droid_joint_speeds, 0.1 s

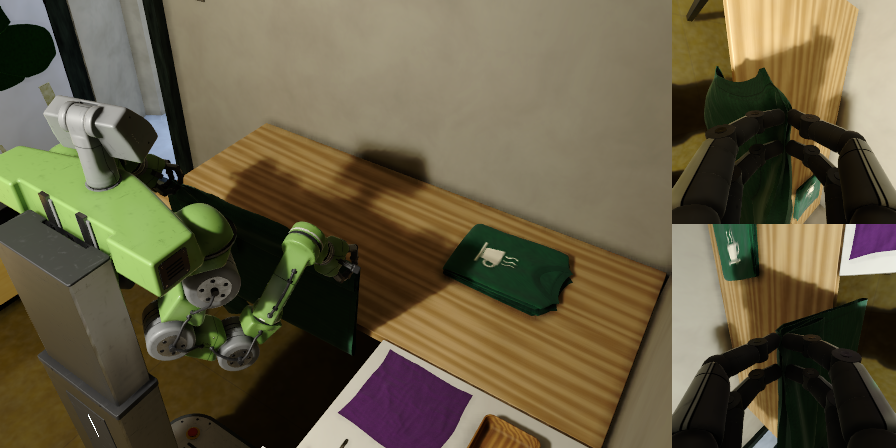R joints 34 -38 77 113 143 150 -78, 417 -313 293, 66 0 -75, -75 0 -66, 0, tips 18 -10 145, 18 6 143, -18 7 144, -18 -9 145. L joints 32 -36 74 116 138 153 -80, 417 304 293, 66 0 -75, 75 0 66, 0, tips 18 9 144, 18 -7 143, -18 -7 144, -18 9 144. Torso joints 665. Base. Camera -478 -900 1305, 63 44 -64, 57 -82 0

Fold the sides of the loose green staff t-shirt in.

[-0.39, 0.25, 0.01, -0.60, -0.35, -0.10, 0.10, 1.00, 0.000, 0.000, 0.000, 0.000, 0.000, 0.000, 0.000, 0.000, 0.000, 0.000, 0.000, 0.000, -0.35, 0.22, 0.01, -0.58, -0.31, -0.10, 0.07, 1.00, 0.000, 0.000, 0.000, 0.000, 0.000, 0.000, 0.000, 0.000, 0.000, 0.000, 0.000, 0.000, 0.000, 0.000, 0.000, 0.00]
